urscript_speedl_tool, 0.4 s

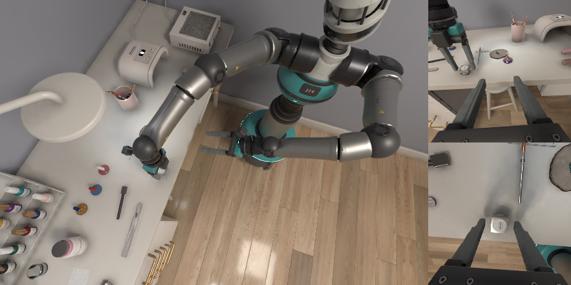R -159 757 182, -1 100 -1, 32 2 95, 56. L 9 694 271, -87 43 23, 26 1 97, 54. Camera 785, 5 93 36, 100 -5 0

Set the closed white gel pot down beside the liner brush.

speedl(in_tool([-0.006, 0.018, -0.084, 0.17, 0.10, 0.02]), a=5) # right
rq_move(78) # right
speedl(in_tool([0.000, 0.000, 0.000, 0.00, 0.00, 0.00]), a=5) # left
rq_move(82) # left
